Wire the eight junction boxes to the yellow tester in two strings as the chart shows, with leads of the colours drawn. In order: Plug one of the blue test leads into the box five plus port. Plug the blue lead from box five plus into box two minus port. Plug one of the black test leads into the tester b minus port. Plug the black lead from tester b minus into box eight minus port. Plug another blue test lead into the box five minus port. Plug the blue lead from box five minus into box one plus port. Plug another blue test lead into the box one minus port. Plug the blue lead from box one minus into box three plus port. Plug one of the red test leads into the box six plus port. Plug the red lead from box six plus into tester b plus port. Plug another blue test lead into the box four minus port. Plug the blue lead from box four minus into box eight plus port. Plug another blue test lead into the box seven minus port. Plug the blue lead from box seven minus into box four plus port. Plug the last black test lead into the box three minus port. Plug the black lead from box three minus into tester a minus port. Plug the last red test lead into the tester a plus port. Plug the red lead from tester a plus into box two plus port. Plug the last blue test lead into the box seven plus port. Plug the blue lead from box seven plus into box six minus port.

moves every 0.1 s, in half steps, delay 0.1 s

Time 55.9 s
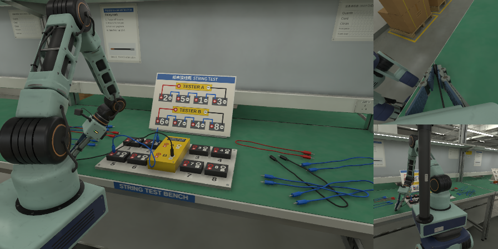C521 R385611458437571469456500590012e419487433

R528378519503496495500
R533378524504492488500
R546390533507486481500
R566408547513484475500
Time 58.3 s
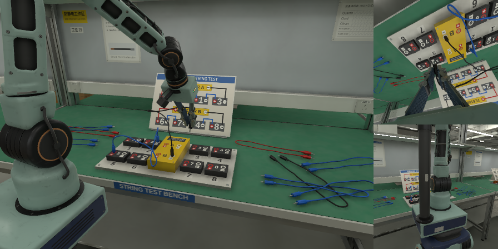C521 R505573450520586547408499540012e426464381

R599518452526486489500
R591546459523486489500
R574578466518490491500
R545592478510494494500
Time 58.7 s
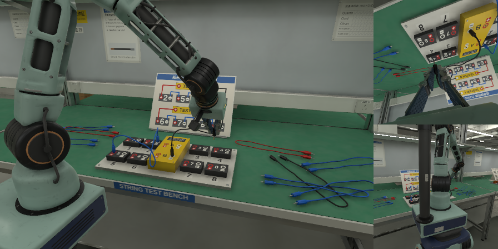C521 R525578439519574564405499530012e444470392

R519588489505498496500
R503570499501500498500
R496550503
R497526501
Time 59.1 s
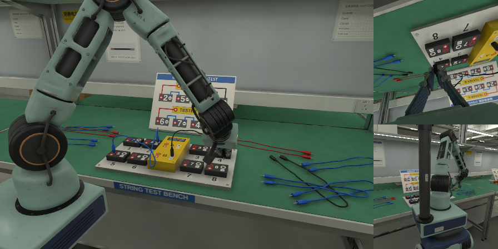C521 R532597436520570569404500528012e462480399

R497510501
R499502502
hold
hold
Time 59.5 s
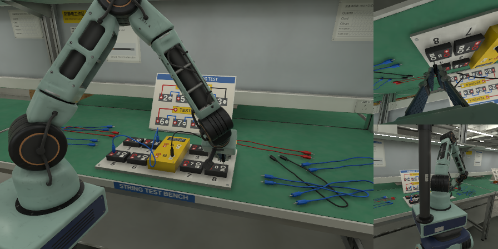C521 R531600436520570568404500528012e464482400

R500500500
hold
hold
hold
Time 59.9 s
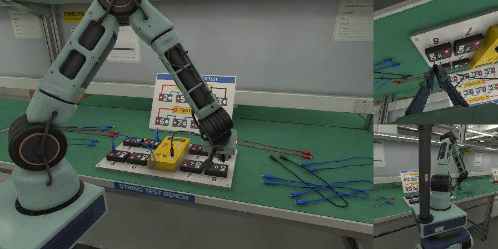C521 R531600436520570568404500528012e464482400

hold
hold
hold
hold
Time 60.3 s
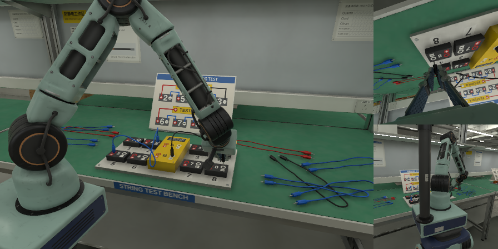C521 R531600436520570568404500528012e464482400

hold
hold
hold
hold
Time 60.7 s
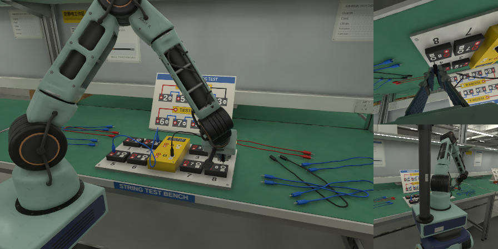C521 R531600436520570568404500528012e464482400

hold
hold
hold
hold
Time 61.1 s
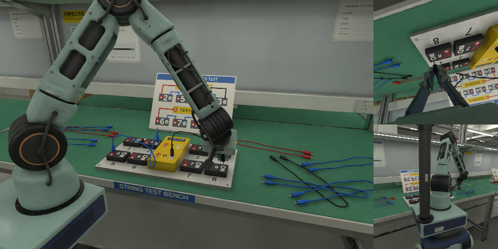C521 R531600436520570568404500528012e464482400

hold
R502504501e504506509
R502510501502500501500
R502514501
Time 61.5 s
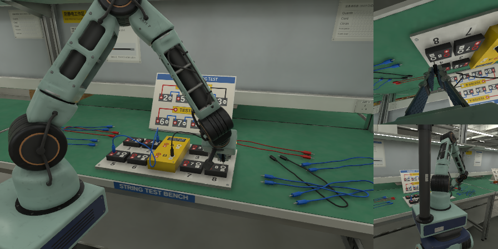C521 R531600436520570568404500528012e464482401

R500512500
R500510500
R500510500
hold
